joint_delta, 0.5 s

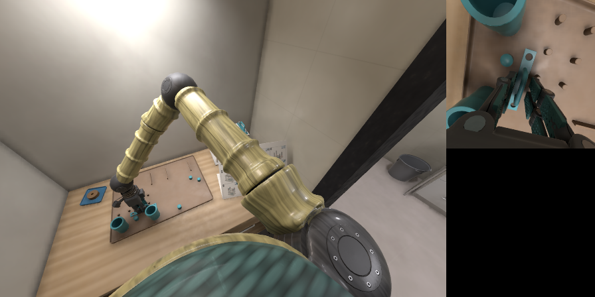R joints 105 1 39 95 -72 -40 -3, 678 95 42, 0 0 -100, 99 -17 0, 28. Torso joints 774. Base. Head -36 43. Camera 118 -48 827, 59 -42 -68, -58 -81 0

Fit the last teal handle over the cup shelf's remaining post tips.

R501497497501495502507474 T501 B500500500 E501500
